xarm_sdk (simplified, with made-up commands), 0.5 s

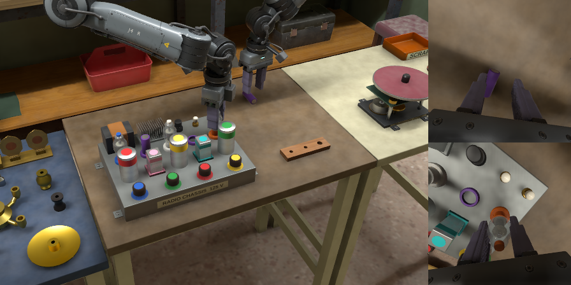R 203 -6 105, 1 -1 -100, -71 71 -1, 34. L 47 190 67, 6 -7 -100, 23 -97 8, 41. Base. Camera 1132 -442 880, -70 32 -64, 41 91 2
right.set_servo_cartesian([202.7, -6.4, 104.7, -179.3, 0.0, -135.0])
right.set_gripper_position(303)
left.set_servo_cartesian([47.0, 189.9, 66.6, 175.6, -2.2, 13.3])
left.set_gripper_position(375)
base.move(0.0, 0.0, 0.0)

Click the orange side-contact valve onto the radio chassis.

right.set_servo_cartesian([202.2, -5.8, 98.0, -180.1, 0.1, -134.9])
right.set_gripper_position(4)
left.set_servo_cartesian([38.8, 195.4, 56.0, 179.9, -0.2, 0.2])
base.move(0.0, 0.1, 0.0)
